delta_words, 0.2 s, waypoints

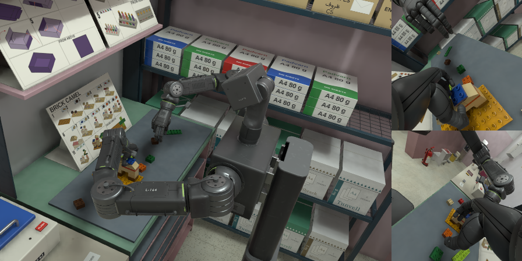R -22 840 1181, 0 100 0, -36 0 -93, 43, tips 12 11 104, 20 67 105, 5 68 105, -8 34 55, -18 33 50. L -139 919 1086, 0 100 0, -37 0 -93, 28, tips 13 -11 90, 13 -67 91, 5 -37 62, -8 -34 55, -18 -32 50. Base. Camera 1024, 8 56 83, 99 -14 0

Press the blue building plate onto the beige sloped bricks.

R open 1t500500500i500501500m501500500r500500500l500500500 L left 1 up 14 near 3 tipaway 0 open 1t499500500i500500500m500500500r500500500l500500500 B500500500
